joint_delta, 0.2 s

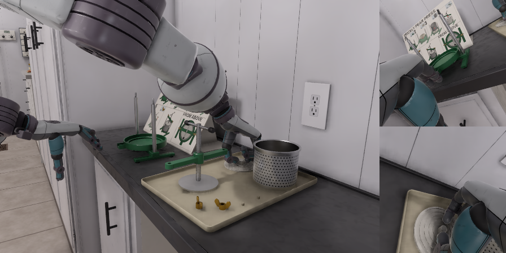R joints 85 35 -90 76 -146 56 -103, 862 -207 13, 0 0 -100, 97 -26 0, 9, tips 25 37 133, 27 79 135, 8 54 93. L joints 16 18 -62 125 -56 -98 75, 405 0 36, 34 16 -93, -84 -39 -38, 119, tips 21 14 152, 30 -130 154, 6 -130 154. Torso joints 499. Camera 315 -884 338, 46 86 -23, 88 -47 0

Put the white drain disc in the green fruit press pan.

R498499500498497498502499t500500500i500500500m500500499 Lt500500500i500500500m500500500
